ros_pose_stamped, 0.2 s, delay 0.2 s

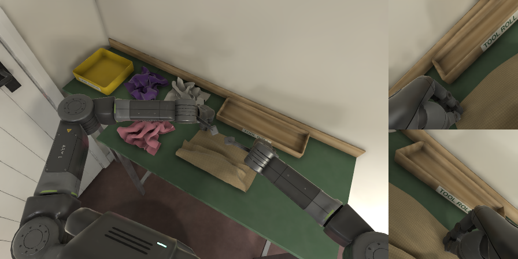R 584 -102 19, -3 0 -100, 100 -4 -3, 0, tips 16 42 125, 24 48 125, 7 47 125, -10 41 57, -22 41 51. L 610 112 20, -3 0 -100, -98 17 3, 0, tips 15 -46 124, 24 -50 126, 6 -52 125, -10 -41 57, -21 -41 51. Base. Camera 164 -59 775, 47 23 -85, 49 -87 4
right_pose: {position: {x: 0.5837, y: -0.1023, z: 0.0193}, orientation: {x: -0.722, y: -0.691, z: 0.012, w: 0.012}}
right_gripper: {position: 0.0000}
right_thumb: {thumb_x: 0.0158, thumb_y: 0.0424, thumb_z: 0.1254}
right_index: {index_x: 0.0243, index_y: 0.0482, index_z: 0.1251}
right_middle: {middle_x: 0.0070, middle_y: 0.0474, middle_z: 0.1254}
right_ring: {ring_x: -0.0102, ring_y: 0.0414, ring_z: 0.0566}
right_little: {little_x: -0.0216, little_y: 0.0414, little_z: 0.0509}
left_pose: {position: {x: 0.6099, y: 0.1115, z: 0.0200}, orientation: {x: 0.643, y: -0.766, z: -0.011, w: 0.011}}
left_gripper: {position: 0.0000}
left_thumb: {thumb_x: 0.0146, thumb_y: -0.0460, thumb_z: 0.1237}
left_index: {index_x: 0.0237, index_y: -0.0505, index_z: 0.1256}
left_middle: {middle_x: 0.0058, middle_y: -0.0517, middle_z: 0.1252}
left_ring: {ring_x: -0.0096, ring_y: -0.0411, ring_z: 0.0568}
left_little: {little_x: -0.0214, little_y: -0.0406, little_z: 0.0513}
base: {forward: 0.0000, left: 0.0000, turn_left: 0.000}

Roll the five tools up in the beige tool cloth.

right_pose: {position: {x: 0.5784, y: -0.1012, z: 0.0321}, orientation: {x: -0.722, y: -0.691, z: 0.011, w: 0.012}}
right_gripper: {position: 0.0002}
right_thumb: {thumb_x: 0.0148, thumb_y: 0.0439, thumb_z: 0.1244}
right_index: {index_x: 0.0233, index_y: 0.0498, index_z: 0.1251}
right_middle: {middle_x: 0.0060, middle_y: 0.0504, middle_z: 0.1254}
right_ring: {ring_x: -0.0101, ring_y: 0.0424, ring_z: 0.0580}
right_little: {little_x: -0.0212, little_y: 0.0413, little_z: 0.0531}
left_pose: {position: {x: 0.6032, y: 0.1123, z: 0.0335}, orientation: {x: 0.642, y: -0.766, z: -0.011, w: 0.011}}
left_thumb: {thumb_x: 0.0165, thumb_y: -0.0555, thumb_z: 0.1200}
left_index: {index_x: 0.0222, index_y: -0.0451, index_z: 0.1236}
left_middle: {middle_x: 0.0058, middle_y: -0.0477, middle_z: 0.1222}
left_ring: {ring_x: -0.0100, ring_y: -0.0429, ring_z: 0.0556}
left_little: {little_x: -0.0210, little_y: -0.0407, little_z: 0.0511}
